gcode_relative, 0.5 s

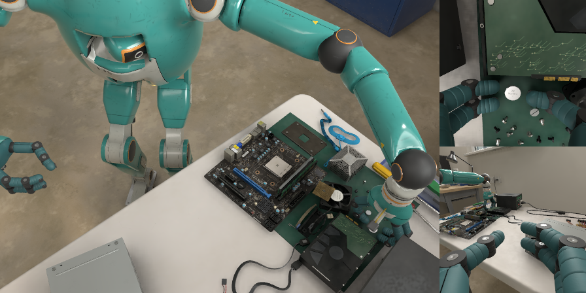R 528 -45 181, 23 97 -9, 97 -23 0, 20, tips 0 -19 146, 12 18 146, -12 18 147. L 497 644 6, 1 -1 -100, -65 -76 0, 29, tips 0 24 129, 12 -23 131, -12 -23 131. Camera 930 336 835, -61 -5 -79, -9 100 0

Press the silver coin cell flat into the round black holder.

T1 G91 G1 X0.0 Y0.0 Z0.0 A0.0 B0.0 C0.0 S20.2
T2 G91 G1 X0.3 Y0.2 Z-4.0 A0.0 B0.0 C0.0 S29.4
